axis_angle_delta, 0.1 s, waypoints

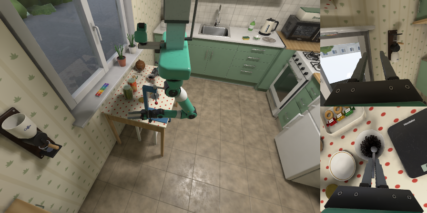R 192 -595 81, 42 -13 -90, -64 -74 -19, 8. L 318 228 285, 99 8 -10, -8 100 0, 38. Base. Camera 28 905 1174, 5 -66 -75, -100 -7 0

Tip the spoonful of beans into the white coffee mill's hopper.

right position: 0.9 0.1 -0.7; rotation: -0.84 -0.21 0.49 12.3; gripper: 0.0
left position: 0.0 0.0 0.0
base: 0.0 0.0 0.0
